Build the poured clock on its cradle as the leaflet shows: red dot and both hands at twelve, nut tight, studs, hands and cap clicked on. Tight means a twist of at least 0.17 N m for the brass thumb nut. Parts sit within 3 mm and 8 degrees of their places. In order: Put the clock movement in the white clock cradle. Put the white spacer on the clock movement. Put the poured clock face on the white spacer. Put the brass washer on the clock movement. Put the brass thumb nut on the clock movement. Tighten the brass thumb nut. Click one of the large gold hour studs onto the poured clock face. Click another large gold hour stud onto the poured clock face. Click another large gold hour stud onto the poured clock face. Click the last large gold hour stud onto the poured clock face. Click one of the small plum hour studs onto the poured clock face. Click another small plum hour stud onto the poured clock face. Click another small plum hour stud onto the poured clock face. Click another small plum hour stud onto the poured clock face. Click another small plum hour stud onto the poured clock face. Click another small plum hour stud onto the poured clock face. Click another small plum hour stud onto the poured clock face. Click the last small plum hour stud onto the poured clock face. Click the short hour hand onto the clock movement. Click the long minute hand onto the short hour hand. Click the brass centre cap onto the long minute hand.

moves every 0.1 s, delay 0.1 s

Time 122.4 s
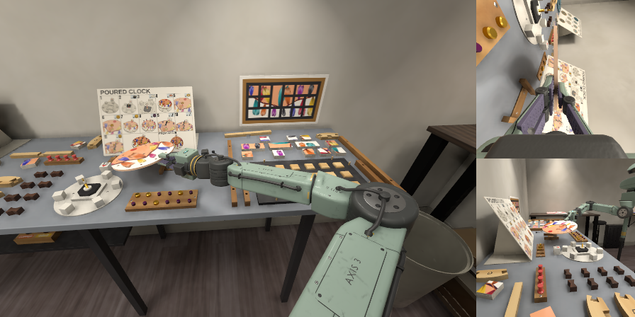C534 R432593387418516555486401508006e560575311

R463503473503513503500
R463504474503513503500
R462504475503514503500
R463504476503514503500
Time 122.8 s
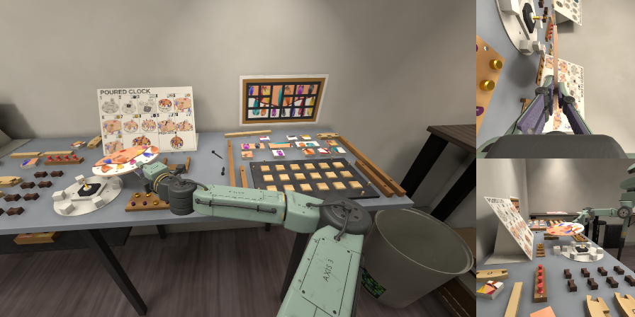C534 R418594377429512569490401508006e551589318

R461505475503514503500
R461505476504513503500
R460505477504513502500
R459505477504514502500e423510514
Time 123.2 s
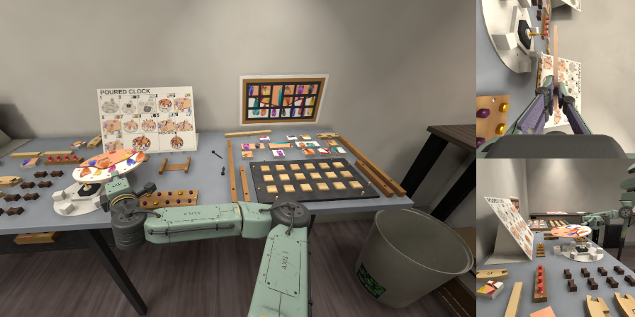C534 R403596367444507583495400505006e526602329

R458505478504514503500
R458504479504514503500
R460504480503513502500
R465504482503512502500
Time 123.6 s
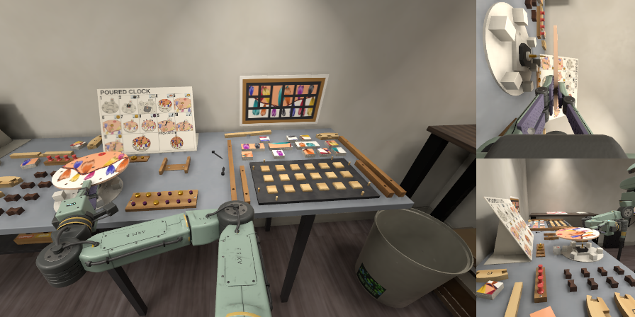C534 R386598358462501593499400501006e493606332

R474506486503508502500
R486508492502504501500
R495506498
R498503500
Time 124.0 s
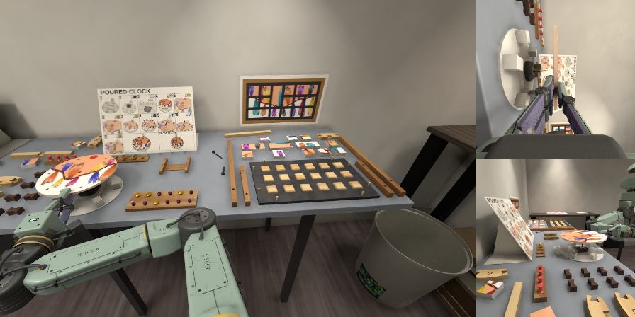C534 R375601352475497597501400498006e474608328

Re498496501
hold
hold
R500500500501500500500
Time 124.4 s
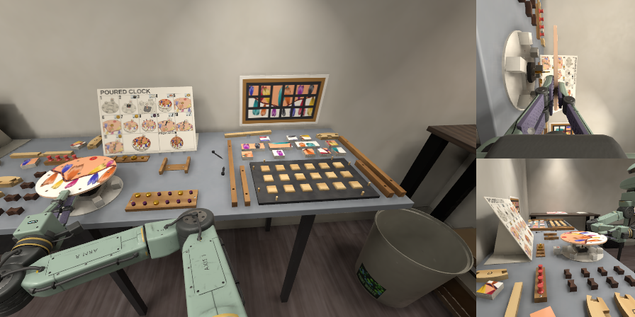C534 R374601352475497597501400498006e473608328

hold
hold
hold
R501503498501501499500
R503507497501502499500
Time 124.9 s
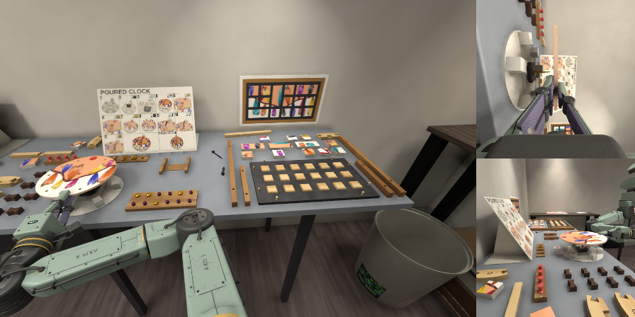C534 R374602352475497597501400497006e473608328

R502511497
R501511499501501500500
R500514500
R500516500
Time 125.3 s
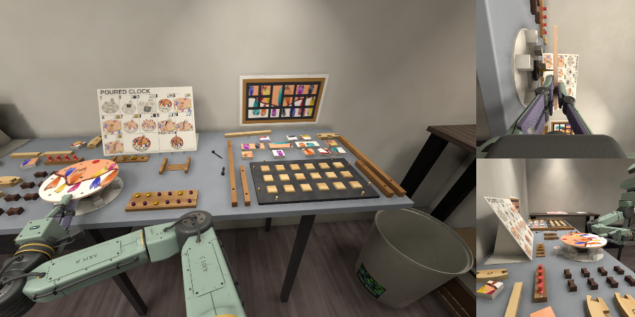C534 R375606351477497597500400497006e472611327

R500518499e502505499
R500516500
R500513500
R500510500
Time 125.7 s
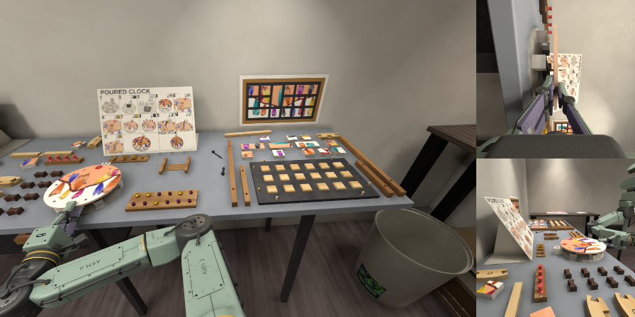C534 R375612351477497597500400496006e473612327

hold
hold
R500500500
hold
R500500500499500500510
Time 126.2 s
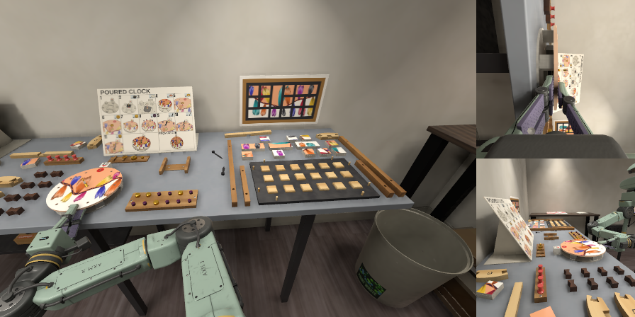C534 R375615351477497597500400497006e473614326

R500499500497500499508
R500499499494500499500
R500498499492500499500
R500498498492500499500
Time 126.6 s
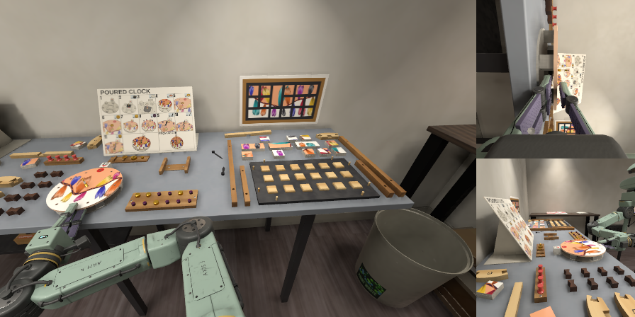C534 R375615351477503597499400503014e473614326

R503498490
R505497481
R505488478
R505478481499501500512
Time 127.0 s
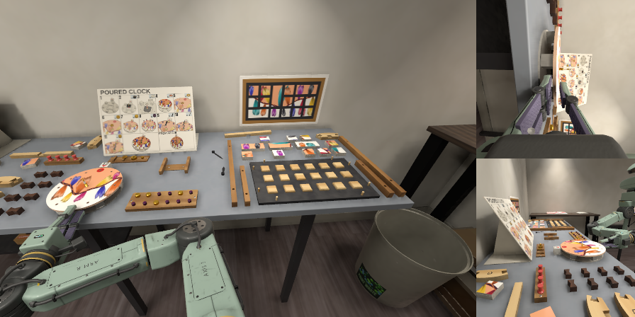C534 R376613346477508597498400508014e472614325

R508473487497504503500
R511475492494508506500e486519487
R513483498491511509500e483552468
R515493503490513509500e479563455
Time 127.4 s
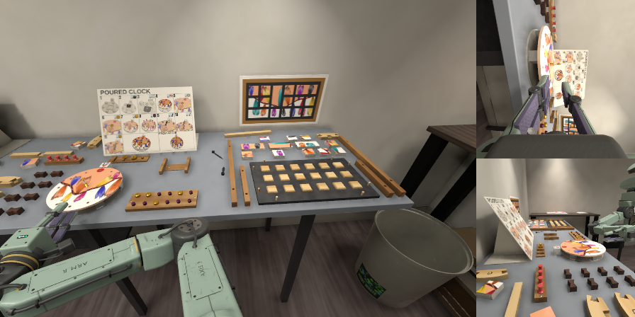C534 R380603341483513598505401514026e466622320

R517498506490514509500e477553452
R516499506491514510500e475539454
R516499506491514510500e474528456
R515499505491514509500e473519459
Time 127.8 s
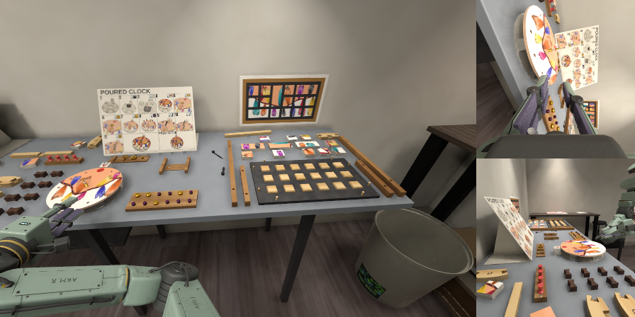C534 R386601343498527596522406527026e456639302

R515499504491514509500e472512461
R515499504490514510500e471507463
R515498505490514510500e471501465
R515498505491513509500e472496469
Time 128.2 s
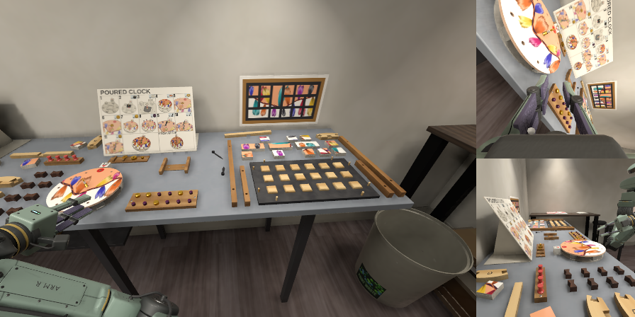C534 R392601345510540591538414534026e447642290

R514498504491513509500e473492471
R514498504490514509500e473488473
R514497504490514509500e473484476
R514498504490514510500e474481479
